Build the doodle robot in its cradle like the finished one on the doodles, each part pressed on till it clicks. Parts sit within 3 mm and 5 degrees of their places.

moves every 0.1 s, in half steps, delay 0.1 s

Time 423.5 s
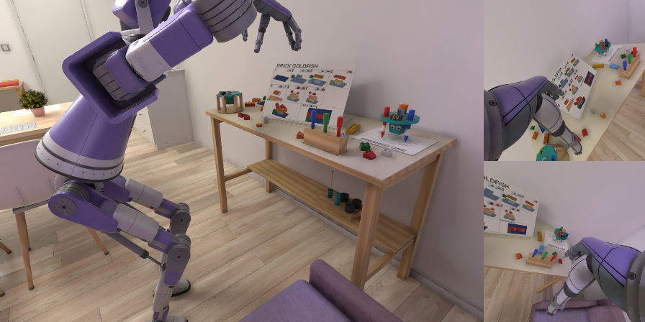C525 R524509467500600500598500520096t515488623i521606624m504606625r487607622e491487392 L488503574500600500402500480096t515512623i521394624m504394625r487393622e412503590

hold
B505502500
B516508500
B530516500
B540521500
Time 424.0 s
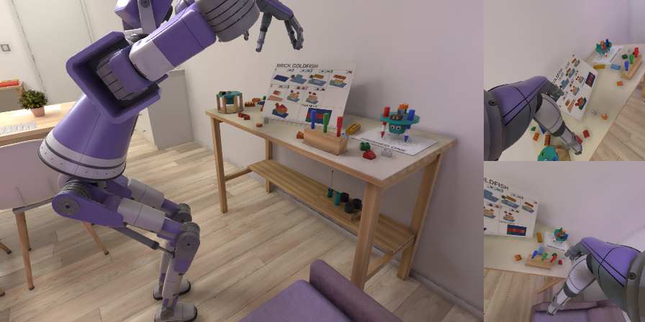C525 R527509469500600500598499520096t515488623i521606624m504606625r487607622e494487394 L491502576500600500402500480096t515512623i521394624m504394625r487393622e414503592

B542522501
B537520501
B524513500
B509505500
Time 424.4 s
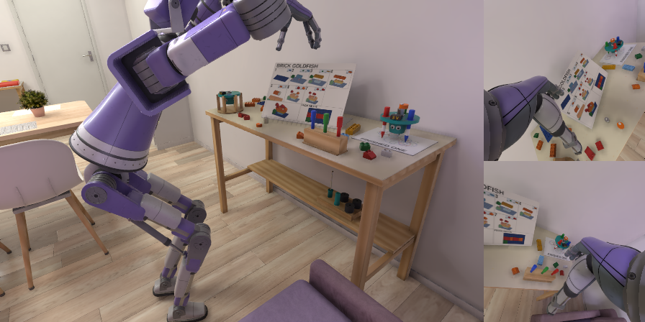C525 R543510483500600500598500520096t515488623i521606624m504606625r487607622e509487406 L508503589499600500402499480096t515512623i521394624m504394625r487393622e429503604

hold
hold
hold
hold
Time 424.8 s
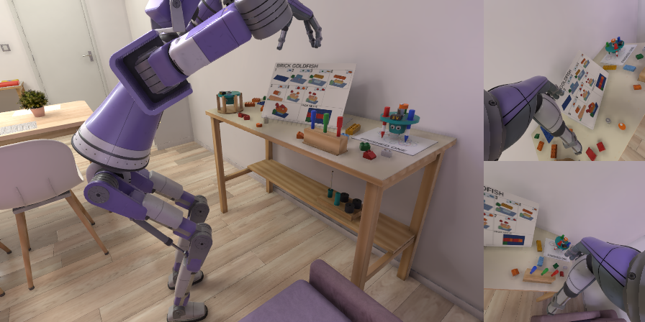C525 R543509483500600500598500520096t515488623i521606624m504606625r487607622e511487408 L507502589500600500402500480096t515512623i521394624m504394625r487393622e431503606

hold
hold
hold
hold
